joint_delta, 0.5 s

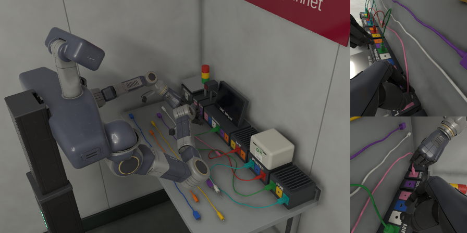R joints 5 54 -67 74 25 -47 -30, 613 104 89, 70 -11 -71, 16 99 0, 5, tips 15 33 125, 16 61 125, 6 44 75, -10 40 66, -21 39 60. L joints 51 59 -66 56 93 -60 -129, 655 306 43, 72 3 -69, 12 98 17, 0, tips 14 -41 124, 17 -51 125, 7 -44 69, -10 -41 61, -21 -40 55. Torso joints 570. Base. Camera -223 -1016 1091, 44 70 -57, 83 -56 -5

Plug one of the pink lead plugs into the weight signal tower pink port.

R500500500501500499501501t500500500i500500501m500500500r500500500l500500500 L638450460669366610773500t501496499i501505499m500500501r500500500l500500500 B500500500
